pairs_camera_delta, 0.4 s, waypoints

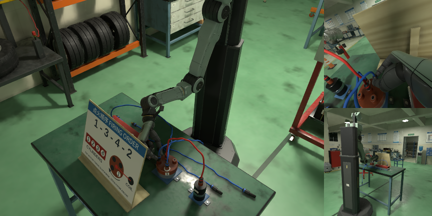R -21 219 1300, 55 84 -1, -74 47 -49, 1, tips 21 42 148, 21 72 150, 8 54 75, -13 52 67. Base. Camera 1920, -1 -77 -64

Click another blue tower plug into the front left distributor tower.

position x=+0 y=+6 z=+5 rotation rx=+0.3 ry=+0.0 rz=+0.0 grip=-1 thumb thumb_x=+4 thumb_y=+29 thumb_z=-13 index index_x=+5 index_y=-28 index_z=-12 middle middle_x=+0 middle_y=+0 middle_z=+0 ring ring_x=+0 ring_y=+0 ring_z=+0 | base forward=+0 left=+0 turn_left=+0.0
